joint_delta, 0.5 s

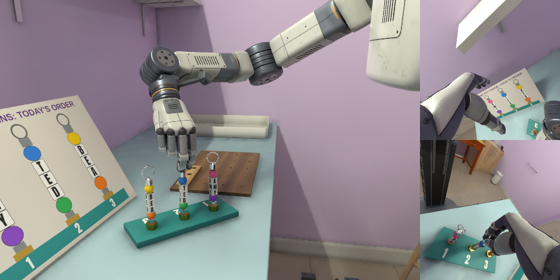R joints 57 29 -68 87 97 -81 -74, 471 -50 141, -1 0 -100, -55 83 1, 0, tips 14 45 122, 24 49 124, 5 51 124, -10 40 58, -21 41 53. L joints 101 10 -71 77 62 -97 61, 625 -19 495, 0 0 -100, -100 0 0, 96, tips 15 12 123, 21 -106 124, 4 -106 125, -13 -107 122, -28 -104 102. Torso joints 790. Camera 281 565 364, 21 -94 -26, -98 -21 -2

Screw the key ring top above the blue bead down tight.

R472562507600421629730500t505525486i496488494m500486492r499502498l500501498 L500500500500500499500500
